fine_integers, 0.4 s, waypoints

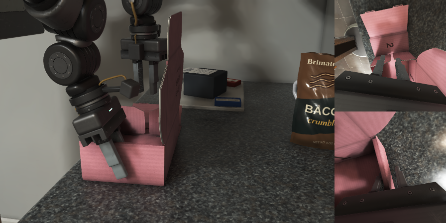R 513 -124 36, 38 7 -92, 17 -99 0, 28. L 449 134 116, 3 1 -100, 98 -19 3, 29. Base. Camera 787 -645 333, -33 89 -31, 94 34 0
51268,-12428,3616,-30336,-2563,-6158,2833,44939,13390,11559,24125,19939,446,2938,0,0,0

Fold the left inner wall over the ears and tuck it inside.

51323,-12389,3512,-30346,-2562,-6149,2833,43242,20132,11547,30285,9671,950,0,-7,0,2
